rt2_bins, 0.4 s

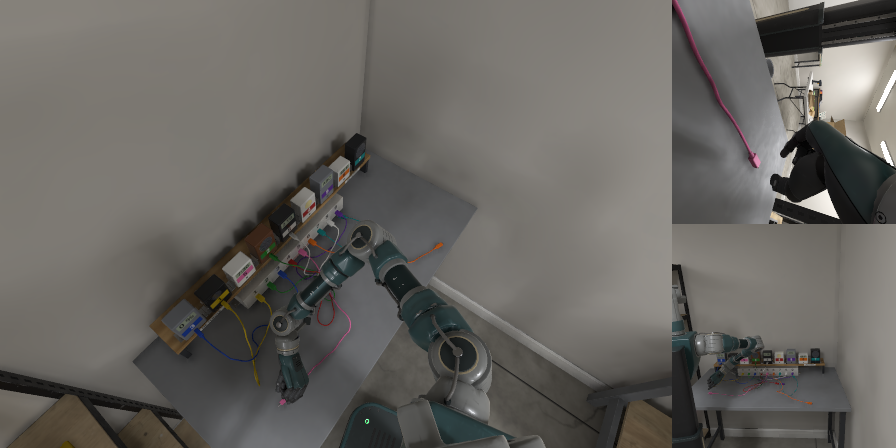R 398 -33 60, 24 67 -71, -94 34 1, 15, tips 15 26 124, 15 69 125, 6 43 74, -10 40 66, -21 39 60. Base. Camera 218 24 1119, 21 -51 -83, -92 -39 0

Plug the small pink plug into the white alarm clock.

0 128 131 98 127 127 122 214 128 128 128 128 128 128 128 128 128 128 128 128 128 128 128 128 128 128
